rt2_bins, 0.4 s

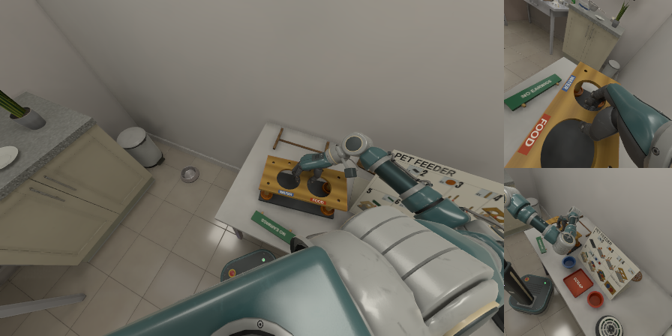R 314 -315 133, -19 15 -97, 59 80 1, 21, tips 15 28 124, 24 63 125, 6 66 125, -10 43 56, -22 42 51. Base. Camera 114 -29 726, 47 -17 -86, -35 -94 0

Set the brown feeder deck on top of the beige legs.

0 129 127 120 125 126 128 237 128 128 128 128 128 128 128 128 128 128 128 128 128 128 128 128 128 128
